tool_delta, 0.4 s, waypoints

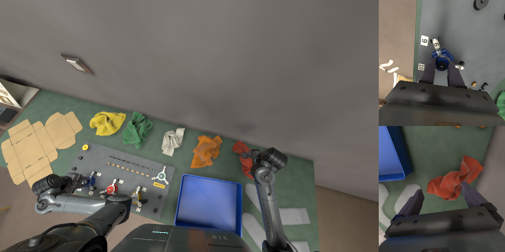R 339 726 62, 0 100 0, 7 0 100, 94. L -618 814 -39, -1 100 0, 21 0 98, 31. Base. Camera 869, 0 93 36, 100 0 0

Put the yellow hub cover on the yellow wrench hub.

L516525470500499496519
